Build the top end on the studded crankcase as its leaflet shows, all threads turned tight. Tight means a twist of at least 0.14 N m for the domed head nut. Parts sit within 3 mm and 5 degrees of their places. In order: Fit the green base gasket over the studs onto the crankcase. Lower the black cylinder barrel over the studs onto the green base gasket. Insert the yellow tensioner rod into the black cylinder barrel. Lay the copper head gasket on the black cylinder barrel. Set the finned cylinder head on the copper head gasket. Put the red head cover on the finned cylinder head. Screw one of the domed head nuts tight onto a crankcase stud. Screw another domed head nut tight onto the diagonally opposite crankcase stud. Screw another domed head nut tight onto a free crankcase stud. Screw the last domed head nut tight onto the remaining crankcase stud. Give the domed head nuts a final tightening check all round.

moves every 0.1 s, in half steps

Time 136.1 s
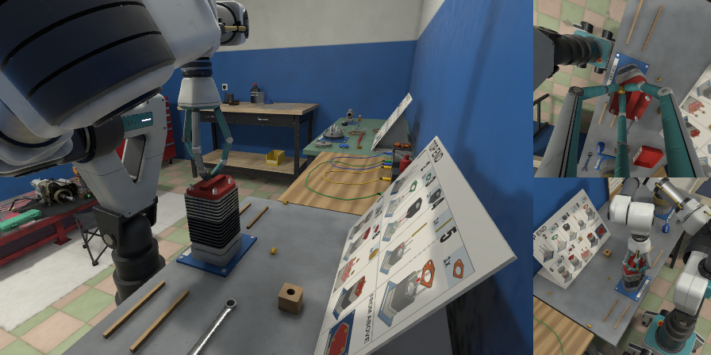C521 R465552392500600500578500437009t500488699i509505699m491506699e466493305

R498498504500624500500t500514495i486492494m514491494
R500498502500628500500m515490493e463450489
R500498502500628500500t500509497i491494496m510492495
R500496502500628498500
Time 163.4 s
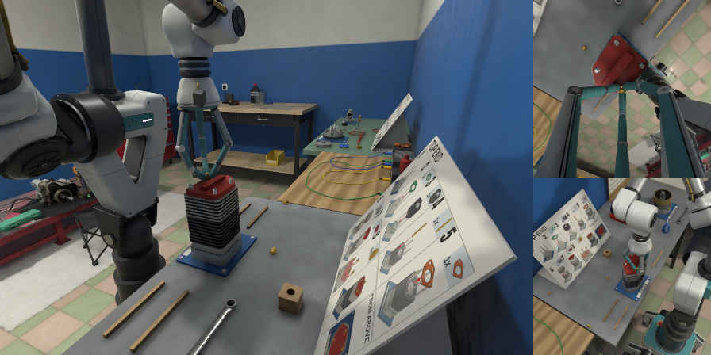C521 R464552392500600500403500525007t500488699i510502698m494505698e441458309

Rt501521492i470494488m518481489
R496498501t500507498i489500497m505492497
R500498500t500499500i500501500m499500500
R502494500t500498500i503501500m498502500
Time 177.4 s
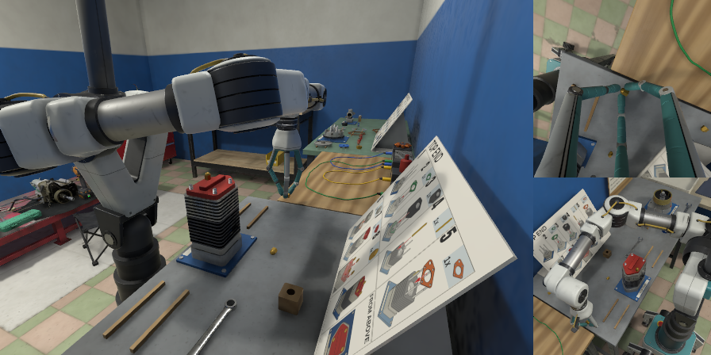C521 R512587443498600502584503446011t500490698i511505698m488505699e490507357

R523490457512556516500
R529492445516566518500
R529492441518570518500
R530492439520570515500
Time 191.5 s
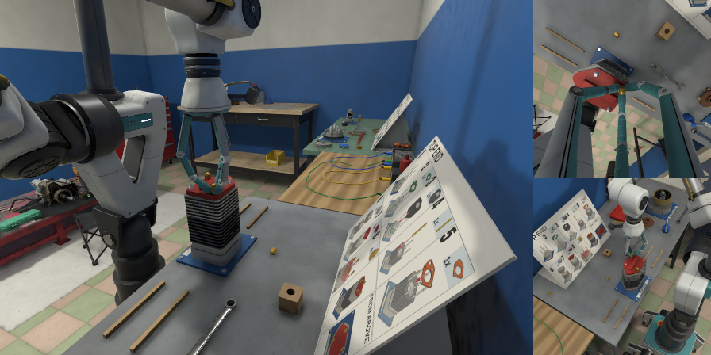C521 R472551373500600500454500411007t500490699i510505698m492505699e437473292

R500500502498630500500
R500500502498630500500
R500500502500630500500e466458516
R500500502500630498500
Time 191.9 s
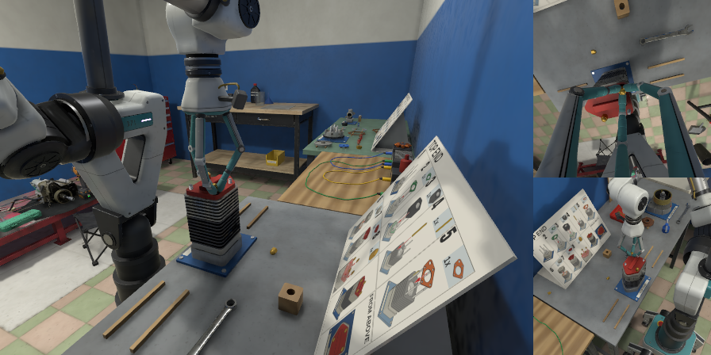C521 R472551373500600500404500474004t500492698i508504698m493505698e432465295

R498500502500630498500
R498500502498630500500
R498500502500630500500e480478514
R498500502500630500500e492494503
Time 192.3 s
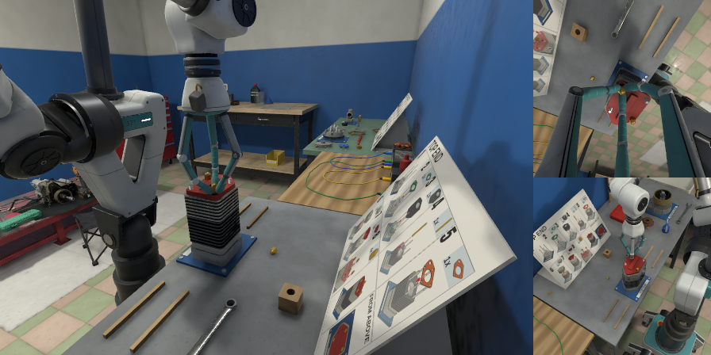C521 R472551373500600500415500553007t500490698i509504698m492505698e427458300

R498500502500628500500e499506494
R498500502500616500500e499504496
R498500502500598500500e499504496
R498500502500562500500i484492493m516489493
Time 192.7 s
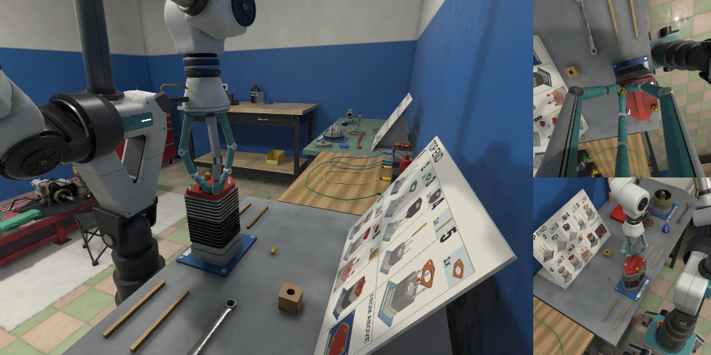C521 R472551373501600500468500595003t500493698i508504698m494504698e426458300

R498500504500530502500
R498500504m514491494
Ri486493495
hold
R498500504500494500500t500508497i489494496m511493495
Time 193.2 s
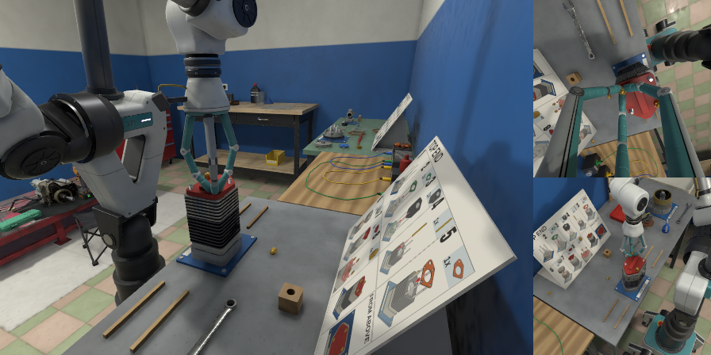C521 R472552373500600500476500597003t500492698i507503698m494504698e427457300

R498494502500470500500t500502500i497499499m503498499
R498490502500442500500t500499500i501501500m499500500
R498486502500408500500t500498500i502501500m499501500
R500486504500384500500t500498500i503501500m499502500
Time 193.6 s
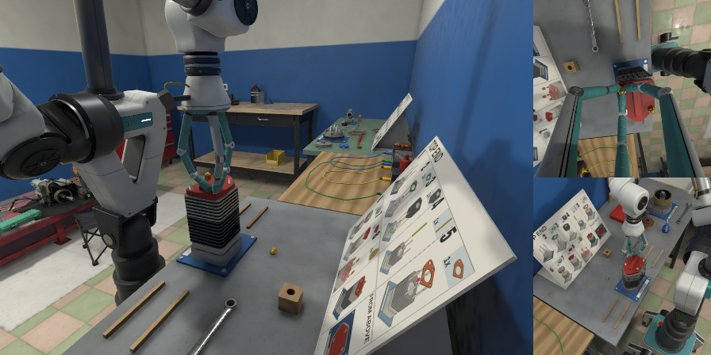C521 R472551373500600500454500589006t500491698i508505698m491505699e429461297

R500490504500370500500t500499500i502500500e525546473
R500494504500366500500e525546475
R500496504500366498500m502500499
R498496504500366500500t500501499
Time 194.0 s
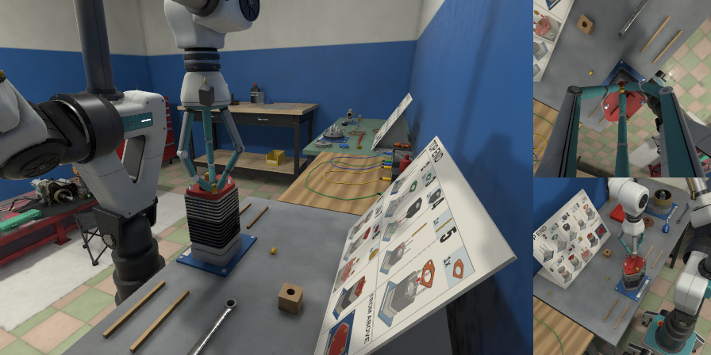C521 R472549373500600500402500517011t500488698i511505698m490507699e434469293

R500498502500366500500e526548481
R500498502500366500500
R500498504500366500500
R498498504500366500500m500499500e524546487
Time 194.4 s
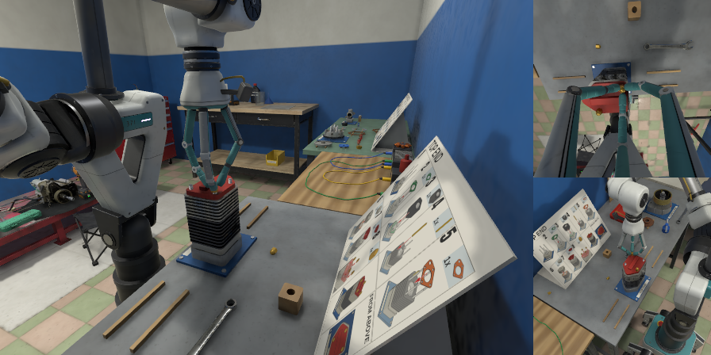C521 R472549373500600500422500438011t500489698i511505698m490507698e440478291

R500500502498366500500
R498498504500366500500
R498498504500364500500e521544491
R500498502500364500500
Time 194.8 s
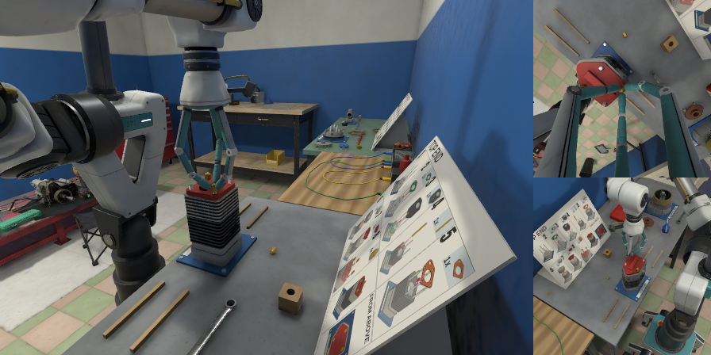C521 R472549373500600500495500400011t500489698i511505698m490506698e445486289

R500498502500366500500
R500498504500366500500e521544494
R500498504500366500500
R498498504500366500500
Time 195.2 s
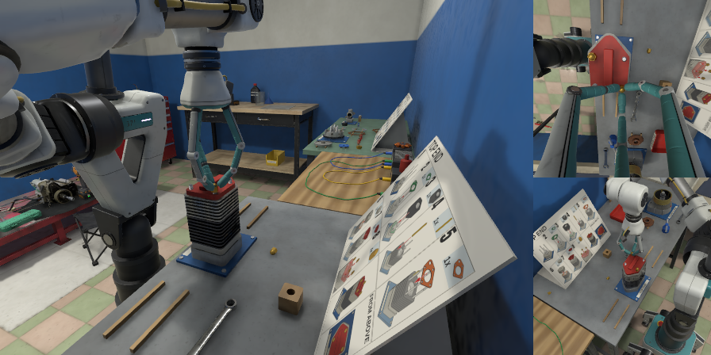C521 R472549373500600500572500431011t500489698i511505698m490506698e449493289

R498498504500366500500e514532498
R500498502500366500500e504514497
R500500504498366500500e496506498
R498506504498368500500t500499501m499501500e497508494
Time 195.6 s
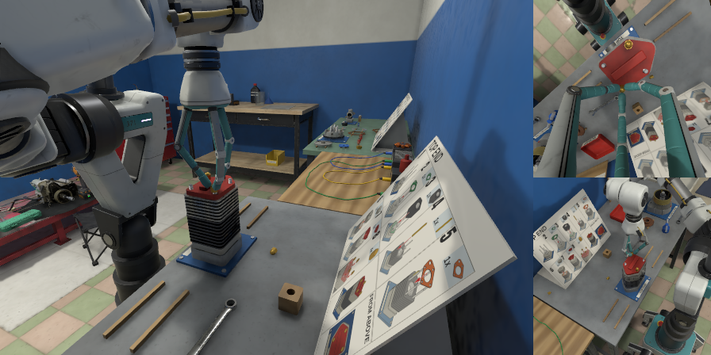C521 R472549373500600500600500508010t500489698i511505698m490506698e452497290

R498510504500378500500t500498501i501501500m498501500
R500512502500398500500t500498501m498501501e507532495
R502504502500434500500i501501501e504522497
R498500504
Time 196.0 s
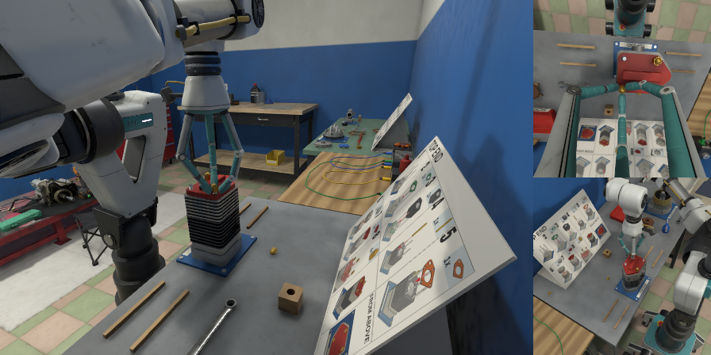C521 R472551373500600500574500567015t500487699i512506699m488507699e453500290

hold
Rt500499500i500501500
Rt500498501m499501500
Rt500501501i498499500m502499500
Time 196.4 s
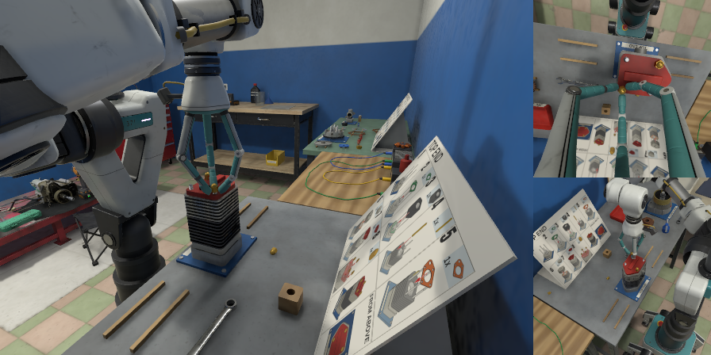C521 R472551373500600500572500570016t500486699i512507699m488507699e453500290

R498498504500504500500t500504500i496498500m504498500
R498498504500512500500t500505500
R500498504500534500500t500503499i497498499m503498499
R500498504500560500500t500507497i491495496m509494496
